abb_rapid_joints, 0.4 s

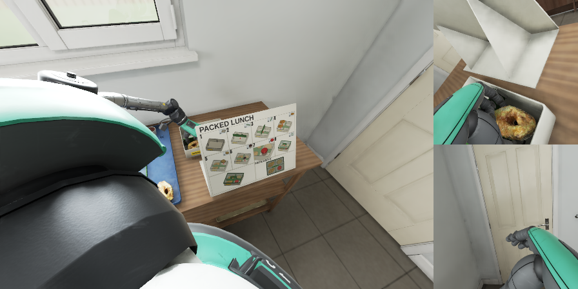R joints -11 124 37 137 52 -59 143, 472 -161 1376, 67 44 -60, 69 -65 30, 96, tips 15 -12 123, 21 106 124, 4 106 125, -13 107 122, -28 104 102. L joints 57 80 -92 76 -40 53 79, 372 453 898, 0 -1 -100, -39 92 -1, 39, tips 15 -8 124, 15 -79 125, 6 -45 64, -10 -43 57, -22 -41 52. Torso joints 398. Base. Head 40 48. Camera 65 51 1455, 50 43 -75, 64 -77 -1
T_ROB_R: MoveAbsJ [-11.3,124.2,37.1,137.1,52.4,-59.3,143.3], vmax, fine, tool0;
T_ROB_R: g_MoveTo 96.0;
T_ROB_R: Set_thumb [14.9,-12.0,123.1];
T_ROB_R: Set_index [21.1,105.6,124.2];
T_ROB_R: Set_middle [3.9,106.3,125.3];
T_ROB_R: Set_ring [-12.5,106.7,121.6];
T_ROB_R: Set_little [-28.1,104.4,102.2];
T_ROB_L: MoveAbsJ [57.5,80.3,-92.0,76.2,-39.9,52.5,79.3], vmax, fine, tool0;
T_ROB_L: g_MoveTo 38.7;
T_ROB_L: Set_thumb [14.9,-8.3,124.4];
T_ROB_L: Set_index [15.0,-79.4,125.1];
T_ROB_L: Set_middle [6.2,-44.6,63.6];
T_ROB_L: Set_ring [-10.3,-42.8,56.8];
T_ROB_L: Set_little [-21.8,-41.1,51.7];
Set_torso [398.0];
Set_base [0.0,0.0,0.0];
Set_head [40.0,48.0];

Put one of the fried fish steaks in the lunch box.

T_ROB_L: MoveAbsJ [56.4,79.1,-92.2,74.7,-38.9,51.9,77.8], vmax, fine, tool0;
T_ROB_L: g_MoveTo 23.1;
T_ROB_L: Set_thumb [15.3,-16.3,124.3];
T_ROB_L: Set_index [16.1,-72.5,124.6];
T_ROB_L: Set_middle [6.2,-44.2,63.8];
T_ROB_L: Set_ring [-10.4,-43.1,56.7];
T_ROB_L: Set_little [-21.3,-40.7,52.0];
